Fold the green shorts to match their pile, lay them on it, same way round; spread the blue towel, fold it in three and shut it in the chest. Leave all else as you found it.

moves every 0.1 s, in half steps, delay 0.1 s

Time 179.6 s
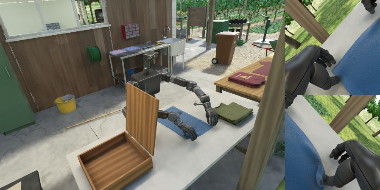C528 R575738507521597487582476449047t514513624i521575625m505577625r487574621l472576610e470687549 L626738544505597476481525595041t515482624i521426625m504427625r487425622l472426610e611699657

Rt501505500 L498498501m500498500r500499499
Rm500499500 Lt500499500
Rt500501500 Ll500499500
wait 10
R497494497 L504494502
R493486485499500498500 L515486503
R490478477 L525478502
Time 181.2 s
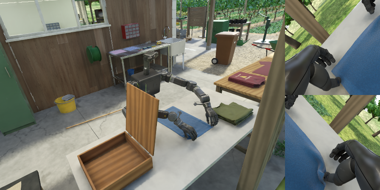C528 R575738506521597487582476449042t515518624i521575625m504576625r487575622l472578610e470687549 L626738544505597476482525595042t515482624i521425626m504425625r487424621l473422609e611698657

R486470478 L524470503
R484464487 L517464504
R483454496e489474496 L511456509
R484446503501502502500 L507446515503500500500
R485440507501500504500 L503440519506500500500
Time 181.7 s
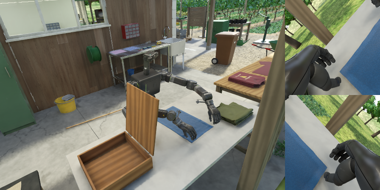C528 R572730502521597487582475449042t515518624i521575625m504576625r487575622l472578610e468682549 L631730545505597476481525595042t515482624i521425626m504425625r487424621l473422609e612694657

R485436510502500506500 L501436523
R482436510502500506500 L500436524506500500500
R481436511504502505500 L498438525507500502500e511464509
R478440514505502506500 L497440527508498503500e508462506
R477442517507502508500 L492442528510498502500e507462505
